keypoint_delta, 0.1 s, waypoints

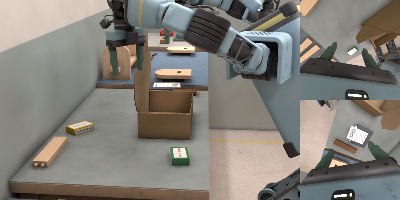R 117 284 1885, -1 100 -7, -84 -5 -54, 105. L -70 286 1340, 5 100 0, 81 -4 58, 78. Base. Camera 548, 0 28 96, 100 1 0

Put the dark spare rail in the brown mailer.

R514534526495503454479493524 L472538474492503464500497519 B500500500
